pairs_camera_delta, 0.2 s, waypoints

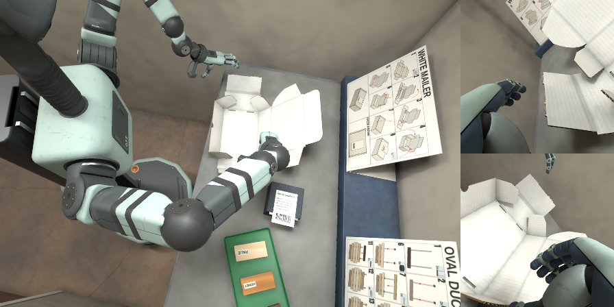R 105 -13 834, -6 38 92, 13 -92 38, 44, tips 13 11 105, 17 67 105, 3 68 105, -11 68 102. L -37 -320 992, 16 33 93, -96 27 7, 81, tips 13 31 89, 18 -110 90, 3 -110 91, -11 -111 88. Base. Camera 1744, 5 -38 -92

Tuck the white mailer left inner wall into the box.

R: position x=+0 y=+4 z=+10 grip=+1 thumb thumb_x=+0 thumb_y=+0 thumb_z=+0 index index_x=+1 index_y=+0 index_z=+0 middle middle_x=+0 middle_y=+0 middle_z=+0 ring ring_x=+0 ring_y=-1 ring_z=+0 | L: position x=+1 y=+0 z=+1 rotation rx=+0.0 ry=-0.1 rz=+0.0 thumb thumb_x=+0 thumb_y=+0 thumb_z=+0 index index_x=+0 index_y=+1 index_z=+1 middle middle_x=+0 middle_y=+0 middle_z=+0 ring ring_x=+0 ring_y=+0 ring_z=+0 | base forward=+0 left=+0 turn_left=+0.0
